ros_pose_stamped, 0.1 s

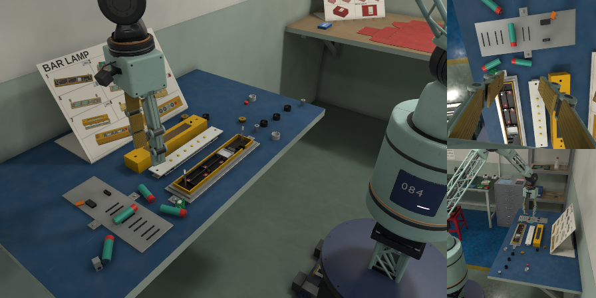R 608 -555 922, -1 1 -100, -27 -96 -1, 78. Base. Camera 1061 3 1408, -66 -49 -58, -60 80 0
pose: {position: {x: 0.6079, y: -0.5553, z: 0.9223}, orientation: {x: -0.991, y: 0.135, z: 0.006, w: 0.004}}
gripper: {position: 0.0782}
base: {forward: 0.0000, left: 0.0000, turn_left: 0.000}

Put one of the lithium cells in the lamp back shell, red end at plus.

pose: {position: {x: 0.6337, y: -0.5598, z: 0.8742}, orientation: {x: -0.991, y: 0.134, z: 0.001, w: 0.001}}
base: {forward: 0.0000, left: 0.0001, turn_left: 0.000}
